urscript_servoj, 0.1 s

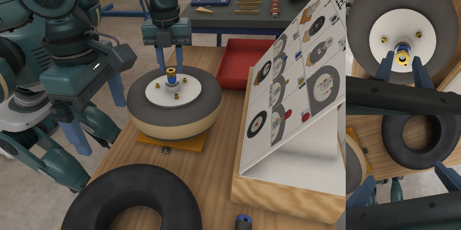R joints 139 48 -124 91 -60 96 -146, 457 -297 267, 1 -1 -100, 0 -100 1, 110. L joints 132 0 -128 74 -37 75 150, 479 -13 208, 0 -1 -100, 99 14 0, 35. Torso joints 260. Base. Camera 685 -541 529, -29 70 -65, 95 30 -10
servoj([2.4315, 0.8450, -2.1586, 1.5855, -1.0477, 1.6715, -2.5421]) # right
rq_move(0) # right
servoj([2.3070, -0.0023, -2.2265, 1.2875, -0.6465, 1.3161, 2.6167]) # left
rq_move(174) # left
set_torso([0.260])
set_base([0.000, 0.000, 0.0000])

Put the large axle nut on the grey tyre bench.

servoj([2.3063, -0.0001, -2.2245, 1.2917, -0.6489, 1.3161, 2.6084]) # left
set_base([0.000, 0.000, -0.0001])
